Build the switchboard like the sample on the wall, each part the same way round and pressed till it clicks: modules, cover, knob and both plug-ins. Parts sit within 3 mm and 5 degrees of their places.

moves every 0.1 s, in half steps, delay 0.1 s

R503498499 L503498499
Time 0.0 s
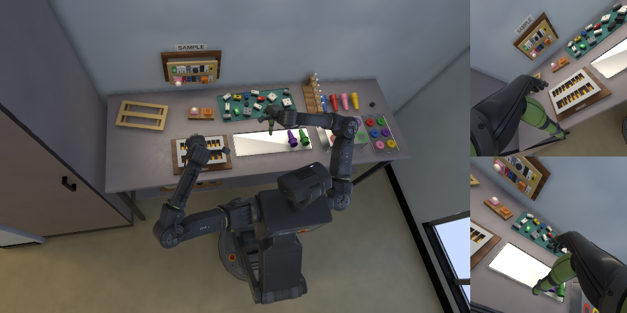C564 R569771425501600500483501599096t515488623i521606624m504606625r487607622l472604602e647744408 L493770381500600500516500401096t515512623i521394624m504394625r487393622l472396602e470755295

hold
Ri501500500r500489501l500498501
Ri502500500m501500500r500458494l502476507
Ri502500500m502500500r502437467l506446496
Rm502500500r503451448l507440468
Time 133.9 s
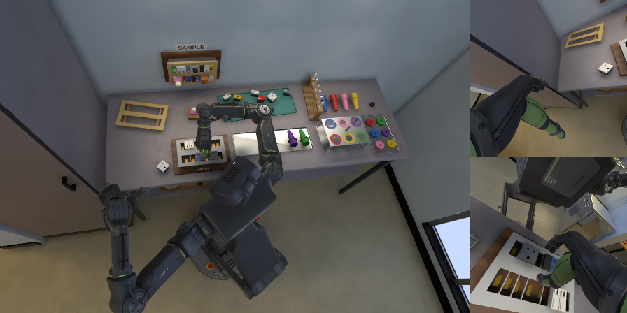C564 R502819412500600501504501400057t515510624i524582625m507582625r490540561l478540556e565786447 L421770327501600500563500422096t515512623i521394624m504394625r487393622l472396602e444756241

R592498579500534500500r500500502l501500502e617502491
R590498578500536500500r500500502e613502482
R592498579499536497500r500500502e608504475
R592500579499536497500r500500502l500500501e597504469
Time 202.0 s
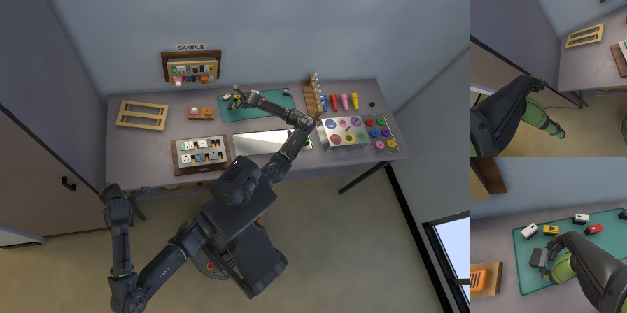C564 R537834486451586489537532587030t515523624i524577626m505559622r490543556l478541551e619785433 L421770328500600500563500422096t515512623i521394624m504394625r487393622l472396602e444756241

R501504503477498510500
R502508501
R500510500497500501500
R500510500
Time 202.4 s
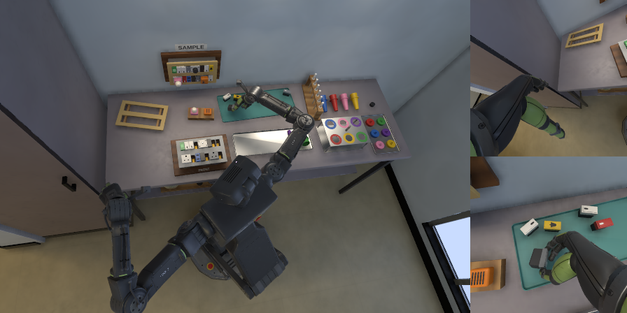C564 R537835486445580475534549581030t514523624i524577626m505559622r490543556l478541551e617785434 L421770328500600500563500422096t515512623i521394624m504394625r487393622l472396602e444756241

R500510500
R500510500e501496498
R500510500e500496500
R498504499e500498500
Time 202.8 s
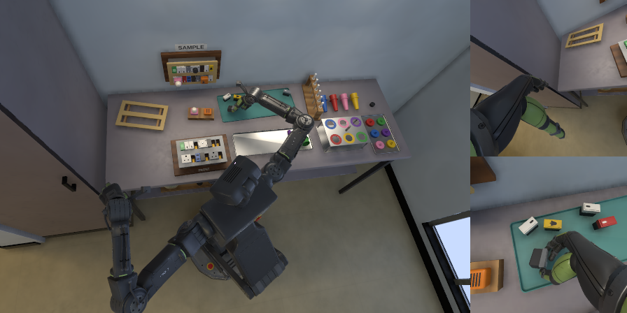C564 R537837486445580474534549580030t514523624i524577626m505559622r490543556l478541551e617785434 L421770328500600500563500422096t515512623i521394624m504394625r487393622l472396602e444756241

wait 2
Rt505522494i498478495
Rt502511498i499489498
Rt500499500i500501500
Rt500498500i500502500m500503500
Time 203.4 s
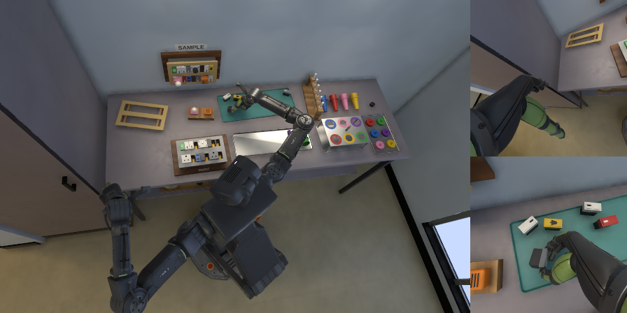C564 R536838486445580474534549580030t514522624i524577626m505559622r490543556l478541551e617785434 L421770328500600500563500422096t515512623i521394624m504394625r487393622l472396602e444756241

Rt500496500i500504500m500505500
Rt500489499i499510499m500517502r500498502l500499501
Rt501486500i500513499m500521503r500499504l500499503
Rt501491500i500505500m501518503r500497504l501497504
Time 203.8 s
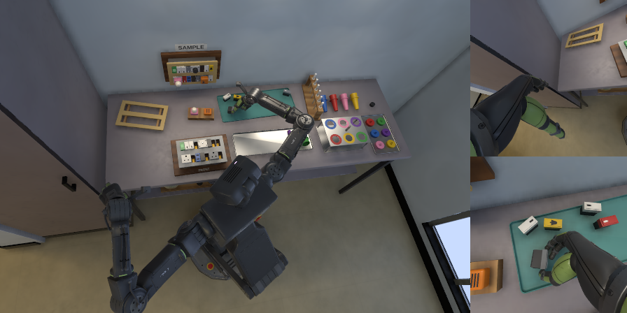C564 R536838486445580474534549580043t514517624i524583626m505566622r490543556l478541551e617785434 L421770328500600500563500422096t515512623i521394624m504394625r487393622l472396602e444756241

Ri500501500m501510501r500499506l501499505
Ri500498500m501507501r500500504
Ri500497500m500507501r500500504l500500502
Rm500507501l500500502
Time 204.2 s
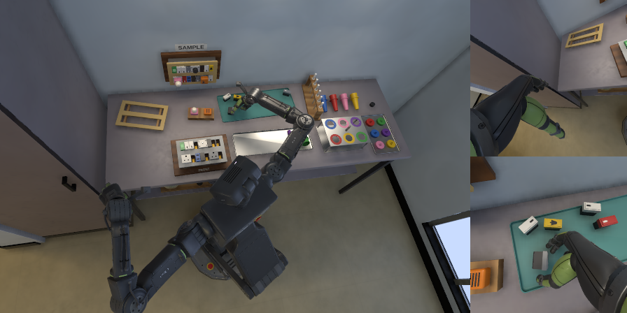C564 R536838486445580475534549580061t515508624i524587625m506581624r490541563l479539557e617785434 L421770327500600500563500422096t515512623i521394624m504394625r487393622l472396602e444756241

Rm500508501r500500502
Rm500509501l500500502
Rr500500501
Ri500501500m500510501
R500484500506500497500t500495500i500505500m500516501
R499456497519500490500m500517501
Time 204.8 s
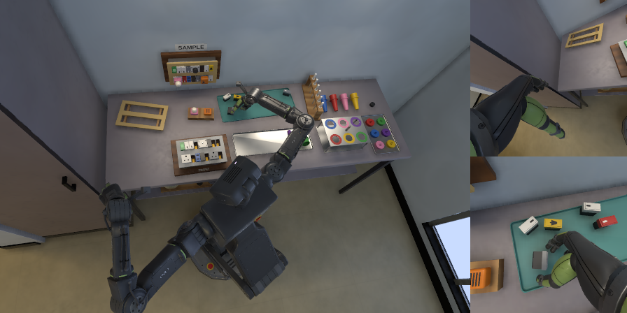C564 R536837485445580475534549581062t515508624i524585626m507583625r490540566l478539559e617785434 L421770327500600500563500422096t515512623i521394624m504394625r487393622l472396602e444756241

R487438495524496476500m499509500
R474436493521494459500m500496500
R463450492516490447500m500493500
R460472495513488444500m500494500e405458539
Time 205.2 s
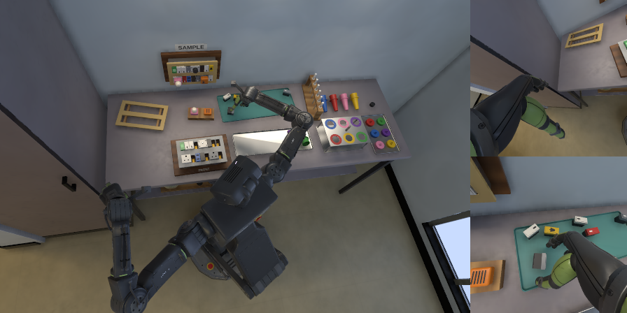C564 R535827485461591486539530587076t515503624i524590626m506597626r490540566l478539559e613781437 L421770328500600500563500422096t515512623i521394624m504394625r487393622l472396602e444756241

R466500496516486452500e421466527
R478524495521486464500e449490516
R489528494516490479500m500499500e473500509
R497514496506494492500e489502503
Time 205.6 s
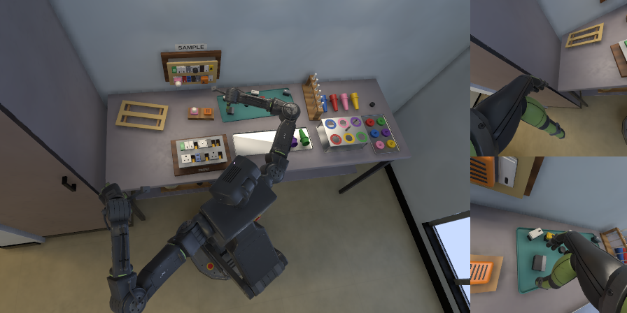C564 R529827485496600497536505593073t515503624i524590626m506592626r490540566l478539559e597775443 L421770328501600500563499422096t515512623i521394624m504394625r487393622l472396602e444756241

R501502498503498499500
hold
hold
R504498502500502500500t500502500m500499500
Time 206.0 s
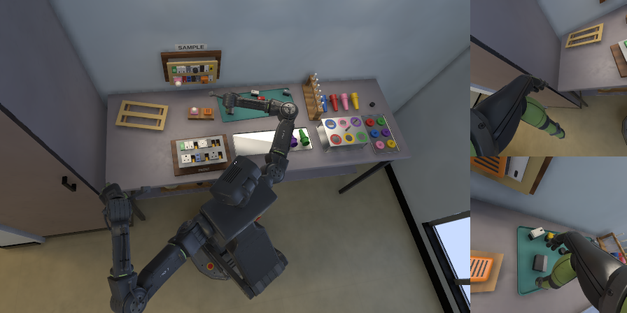C564 R529829484500600500534500594073t515503624i524590626m506591626r490540566l478539559e595776443 L421770328500600500563500422096t515512623i521394624m504394625r487393622l472396602e444756241

R521494511500512500500t500506500i500496500m500495500
R544490523500526500500
R569484536500540500500t500505500i500496500m500495500
R587482545499552502500t500505500i500496500m500495500
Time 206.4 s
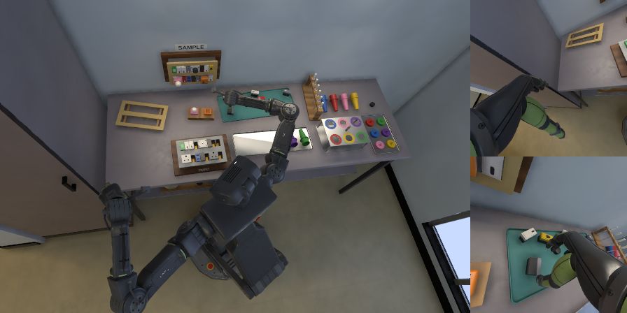C564 R535827488500600500546500589064t515508624i524587626m506587626r490540566l478539559e597776443 L421770328500600500563500422096t515512623i521394624m504394625r487393622l472396602e444756241

R596480550499558502500i500496500e513498496
R599480549498560499500t500503500i500499500m500498499e509494496
R599478549501560498500t501511500i500495500m500495499r500500498l501500498e500494500
R598480551501558498500t500499500i500499500m500499500r500500501l501500500e498496499
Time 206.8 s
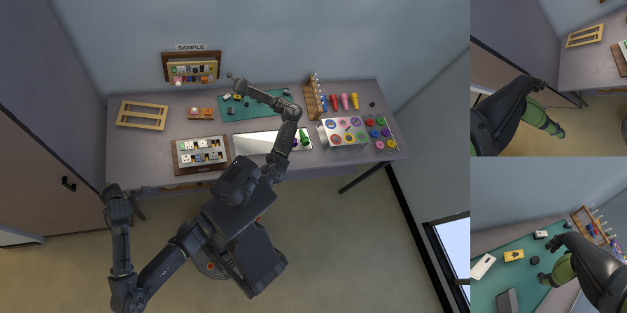C564 R556823499500600499579501561055t515513624i524583626m506582625r490540566l478539559e600776442 L421770328500600500563500422096t515512623i521394624m504394625r487393622l472396602e444756241

R594488549500556500500t500497500i500499500m500501500r500500501
R587500545500554500500l500500501
R559520530501536498500t500498500
R527534514501516498500
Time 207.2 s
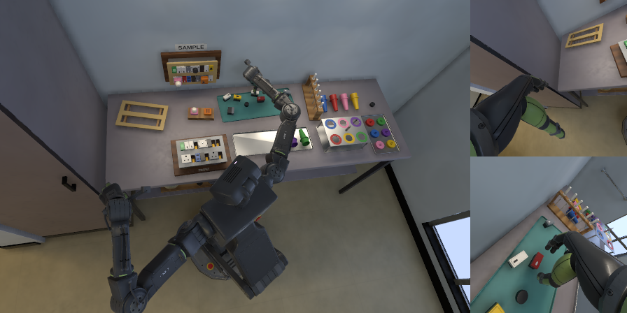C564 R575822509499600499597501525055t515512624i524581626m506582625r490540566l479539559e598776442 L421770328500600500563500422096t515512623i521394624m504394625r487393622l472396602e444756241

R509524505501506498500
hold
R499498497
hold
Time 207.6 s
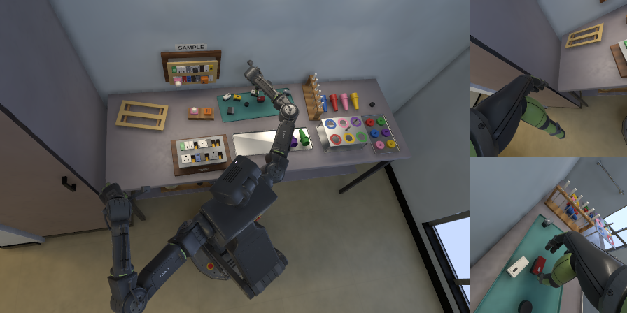C564 R577827510500600500598500521055t515512624i524581626m506582625r490540566l479539559e597778443 L421770328500600500563500422096t515512623i521394624m504394625r487393622l472396602e444756241

hold
hold
R499516493
R499532488
R498536490499498502500
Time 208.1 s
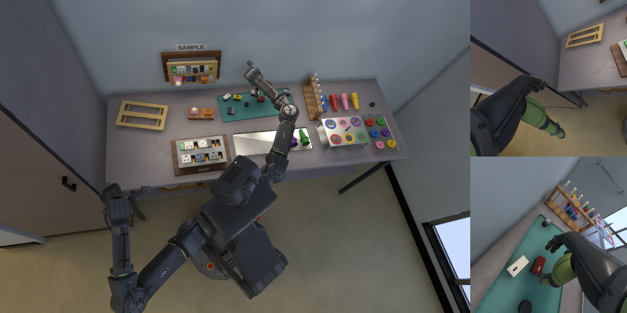C564 R577828509500600500598500521055t515512624i524581626m506582625r490540566l479539559e597778443 L421770328500600500563500422096t515512623i521394624m504394625r487393622l472396602e444756241

R500530496
R501520498500500500500
R500512500
hold
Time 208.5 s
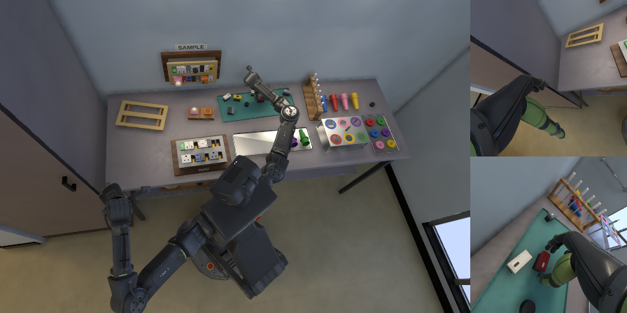C564 R577835508500600499598500521055t515512624i524581626m506582625r490540566l479539559e599781443 L421770328500600500563500422096t515512623i521394624m504394625r487393622l472396602e444756241

hold
hold
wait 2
Rt500512500i500488500m500488500
hold
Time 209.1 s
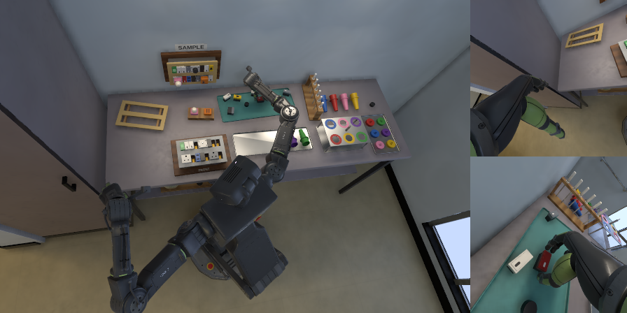C564 R577836508500600499598500521055t515512624i524581626m506582625r490540566l479539559e599781443 L421770328500600500563500422096t515512623i521394624m504394625r487393622l472396602e444756241

Rt500512500i500487500m500488500
Rt501508499i499495499m500498499r500500499
Rt502528493i498488497m500490496r500500497l500501498
Rt505544483i497480493m499483492l501500497
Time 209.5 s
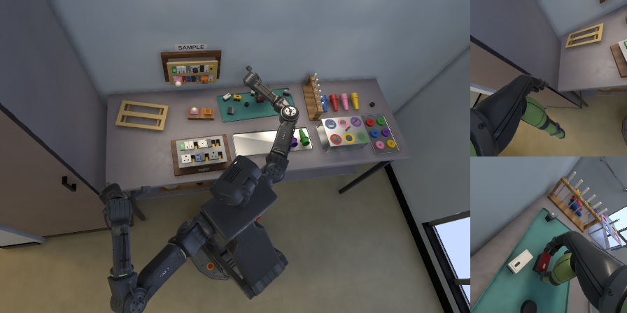C564 R577835508500600500598500521042t515517625i524573626m506574626r490540566l479539559e599781443 L421770328500600500563500422096t515512623i521394624m504394625r487393622l472396602e444756241

R501484498t505547480i498476492m499479491r500500497l501500497
R501456498t505547480i498472491m499476491r500500497l501500498e502480496
R495426493500498500500r500500497l500500498e499468497
R485402481500494500500r500500497l500500498e503464495
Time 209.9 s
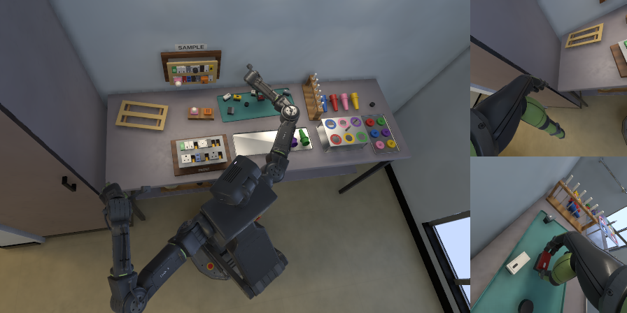C564 R577830508500600500598500521039t515520625i525574626m506574625r490540562l479539556e599780443 L421770328500600500563500422096t515512623i521394624m504394625r487393622l472396602e444756241

R465410459500484500500r500500497l500500498e514470489
R441444431500472500500e525480486
R423474413500464500500t507547479r500501497l500501498e523482487
R418490406500460500500e514480489
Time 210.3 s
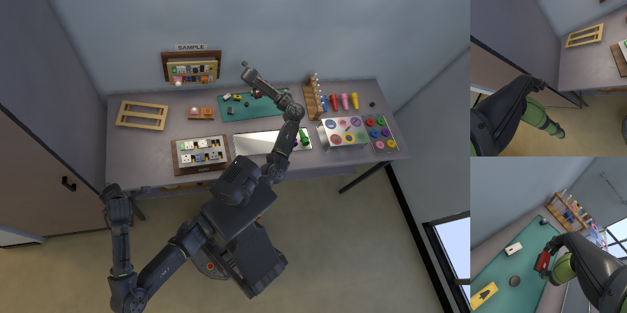C564 R567814497500600500593500536039t514519625i526573626m506574625r490540559l479539553e602773441 L421770328500600500563500422096t515512623i521394624m504394625r487393622l472396602e444756241

R416496405500460500500e501476494
R414498406498460499500r499501499l500501499e489462494
R413498403498460499500e478454495
R413498403497460501500e469448495
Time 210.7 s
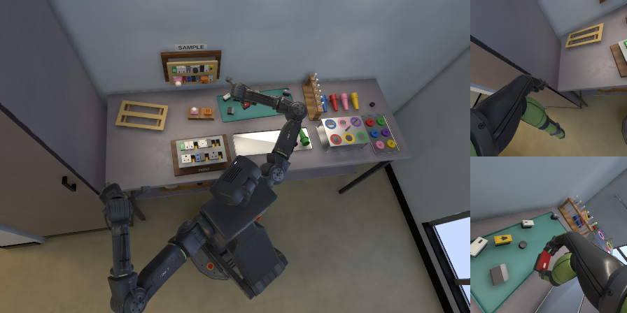C564 R552813480500600501581499559039t514520624i526573626m506574625r490541557l478541552e602767439 L421770328500600500563500422096t515512623i521394624m504394625r487393622l472396602e444756241

R415498404497460501500r500502499l500501499e461454498
R415498404499460502500e448460500
R415500404499458502500e439454496
R415498404497460501500e432450492
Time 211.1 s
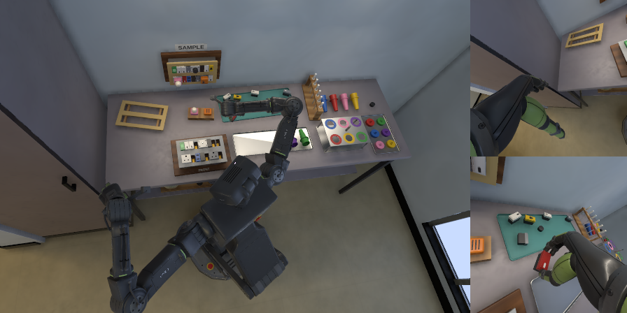C564 R532813456500600501557499582039t514520624i526573626m506574625r490543556l478542551e594758438 L421770328500600500563500422096t515512623i521394624m504394625r487393622l472396602e444756241

R415498404498460499500e423458492
R415498404498460499500e419468492
R416498405497460501500t508547479i495473491e416472488
R416498405497460501500e413474484
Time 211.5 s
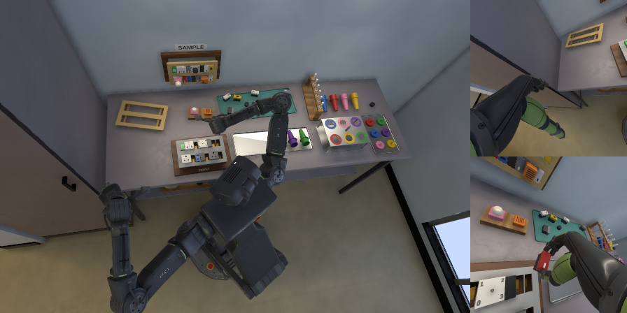C564 R513813436501600501530499595039t514520624i525573626m506574625r490543556l478542551e577748436 L421770327500600500563500422096t515512623i521394624m504394625r487393622l472396602e444756241

R417498403499460502500e410478478
R417498403499460502500e411482472
R418500406497460501500e411488467
R421504409497460501500e414494466
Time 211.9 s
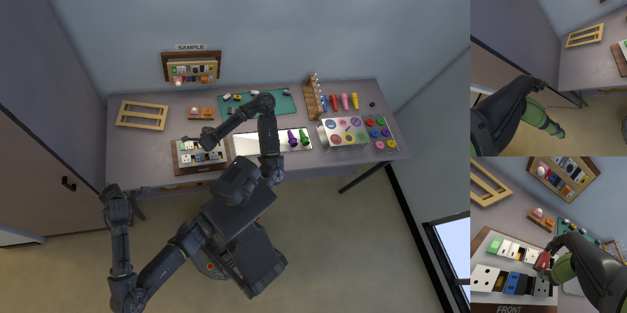C564 R495812415500600501500499600039t518519625i523574626m505573625r490543556l478542551e558743431 L421770327501600500563500422096t515512623i521394624m504394625r487393622l472396602e444756241

R438520428499468502500
R464538457499482502500
R486538484499492502500t503547479e466532505
R497520496
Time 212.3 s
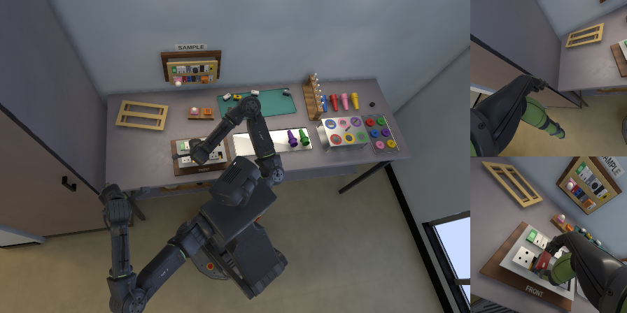C564 R484818401501600501481500598039t518519625i523574626m505573625r490543556l478542551e542744426 L421770327501600500563500422096t515512623i521394624m504394625r487393622l472396602e444756241

hold
Rt502547479
R502498501
hold
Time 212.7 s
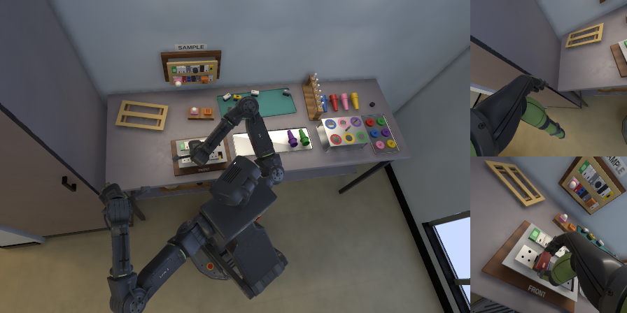C564 R484819401500600500480500598039t517519624i523573626m505573625r490543556l478542551e540747427 L421770328500600500563500422096t515512623i521394624m504394625r487393622l472396602e444756241

hold
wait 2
Rt502547480m500478492
R504498502
hold
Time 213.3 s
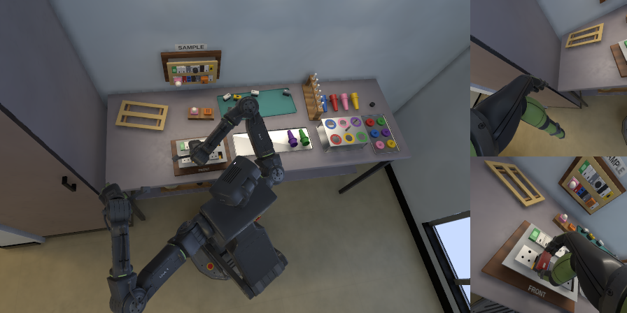C564 R484819401500600500480500598039t516519624i523573626m505573625r490543556l478542551e540747427 L421770327501600500563500422096t515512623i521394624m504394625r487393622l472396602e444756241

hold
hold
R502502505498498499500
R500504509496496498500
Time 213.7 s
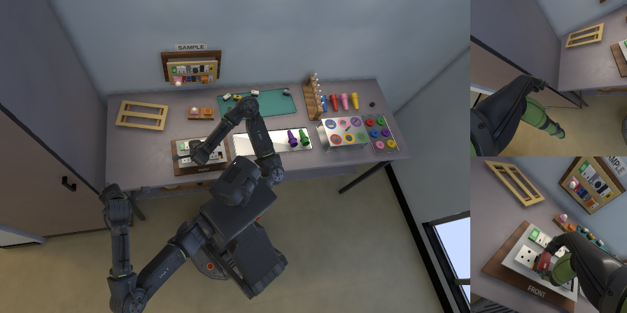C564 R484819402500600500480500598039t513519624i523573626m506574625r490543556l478542551e540747427 L421770327501600500563500422096t515512623i521394624m504394625r487393622l472396602e444756241

R501502507497496501500
hold
R502498501
R500500500t507547480m500476491
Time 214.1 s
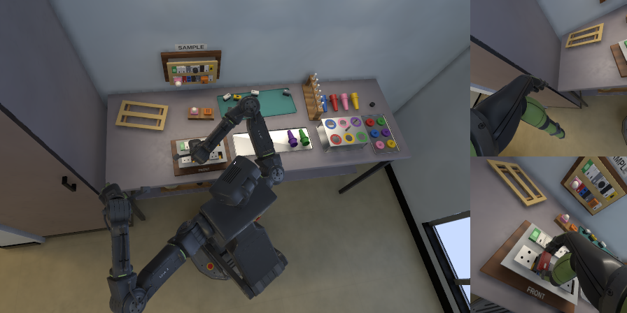C564 R484820403500600499478501598039t513519624i523573626m506574625r490543556l478542551e542748428 L421770328501600500563500422096t515512623i521394624m504394625r487393622l472396602e444756241

R502508501
R502516501
R502518501
R502520501
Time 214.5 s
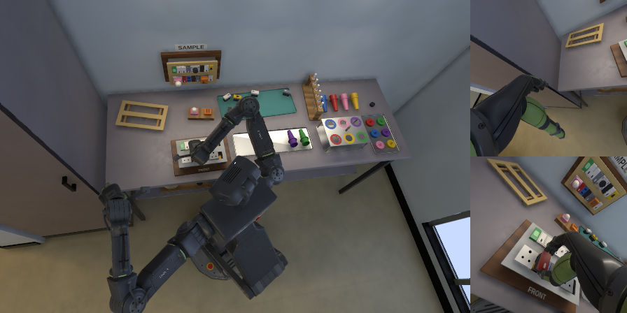C564 R483822403500600499478501598039t514519624i523573626m507574625r490543556l478542551e541749429 L421770327501600500563500422096t515512623i521394624m504394625r487393622l472396602e444756241

R502520501
R502520501
R502522501
R502522501
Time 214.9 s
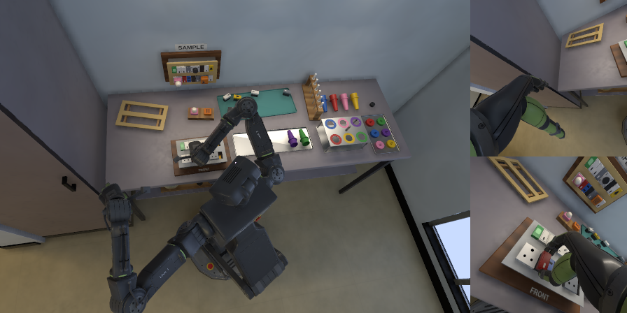C564 R484826403500600499478501598039t515519624i523573626m507574625r490543556l478542551e539751429 L421770327500600500563500422096t515512623i521394624m504394625r487393622l472396602e444756241

R502526501
R502526501
R502530501
R502536501
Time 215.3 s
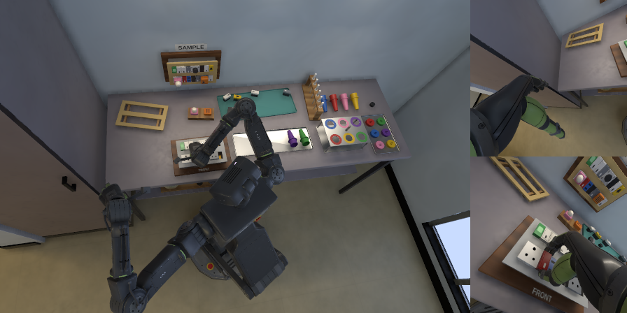C564 R484829403499600499479501598039t515519624i523573625m507573625r490543556l478542551e538752430 L421770327500600500563500422096t515512623i521394624m504394625r487393622l472396602e444756241

hold
R503524499
hold
hold
R502512501t502526493i499486497m499488496
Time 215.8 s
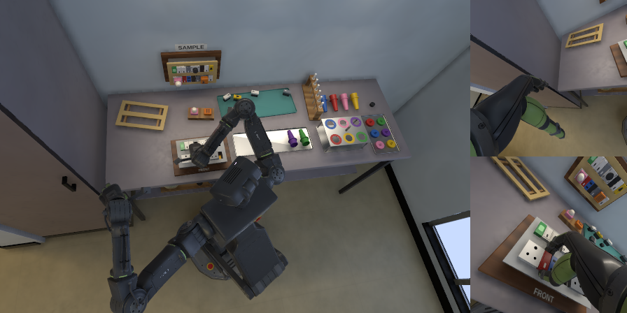C564 R483830403499600499479500598039t515519624i523573625m507573625r490543556l478542551e538754430 L421770327500600500563500422096t515512623i521394624m504394625r487393622l472396602e444756241

R502502501t500499500i500499500m500499500
R502500501t500498500i500502500m500502500
R502496501t500497500i500504500m500504500
R502474501t500491499i500510500m500510500r500499502l500499501e508480493
